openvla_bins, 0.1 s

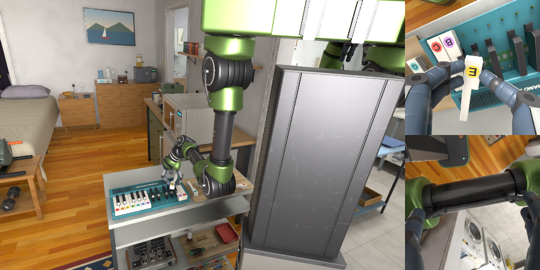R 518 -259 785, -6 92 38, 15 -37 92, 126, tips 0 -75 146, 12 74 147, -12 74 147. L -155 247 1192, -3 92 40, -100 -3 1, 18, tips 0 17 144, 12 -17 146, -12 -18 146. Base. Camera 1641, 6 -92 -38

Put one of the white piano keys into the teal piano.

128 128 128 128 128 128 255 128 128 128 128 128 128 128 128 128 120 132 118 129 109 120 6 128 128 128 128 128 128 128 128 128 128 128 128
